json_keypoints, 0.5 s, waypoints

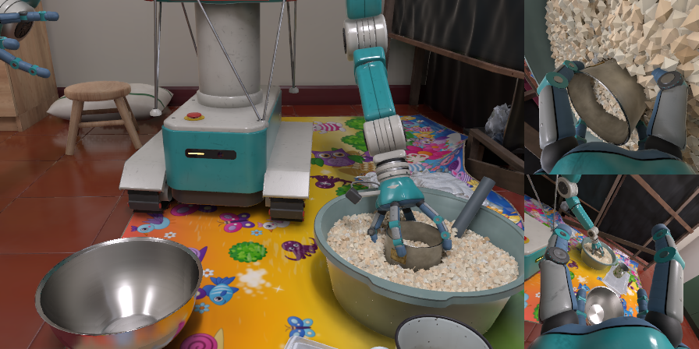R 462 -220 461, -12 99 -7, 97 10 -21, 126, tips 0 -73 123, 72 0 123, 0 72 123, -72 0 123. L 443 403 93, 57 22 -79, -27 -86 -43, 108, tips 0 60 124, 55 0 124, 0 -61 125, -58 0 123. Camera 1148 227 520, -92 -11 -39, -12 99 0
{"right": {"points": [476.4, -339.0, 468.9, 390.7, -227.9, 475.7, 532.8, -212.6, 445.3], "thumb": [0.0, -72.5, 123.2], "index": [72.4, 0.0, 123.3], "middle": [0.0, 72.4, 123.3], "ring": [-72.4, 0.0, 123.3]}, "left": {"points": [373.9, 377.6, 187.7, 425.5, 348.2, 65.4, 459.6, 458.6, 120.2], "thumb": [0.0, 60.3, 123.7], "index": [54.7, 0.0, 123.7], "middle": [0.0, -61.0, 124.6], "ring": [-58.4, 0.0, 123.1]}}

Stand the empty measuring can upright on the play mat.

{"right": {"points": [476.3, -339.0, 469.0, 390.7, -227.8, 475.8, 532.8, -212.5, 445.4]}, "left": {"points": [372.5, 378.3, 240.5, 429.8, 360.4, 124.5, 455.5, 449.6, 169.1], "thumb": [0.0, 27.3, 120.3], "index": [10.5, 0.0, 112.7], "middle": [0.0, -16.1, 118.6], "ring": [-12.0, 0.0, 114.7]}}
